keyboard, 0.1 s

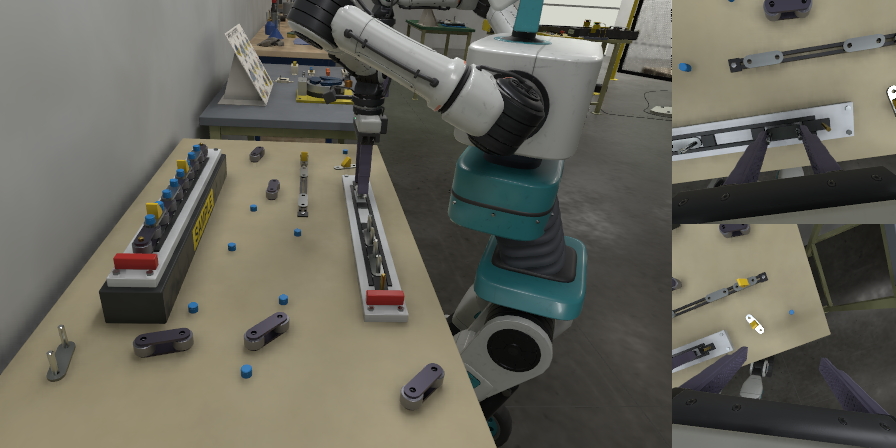R 126 292 1335, 0 100 0, 44 0 90, 128. L 83 426 1032, 0 100 0, -5 0 100, 58. Base. Camera 479, 2 46 89, 100 -5 0

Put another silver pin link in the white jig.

L> f1 x12
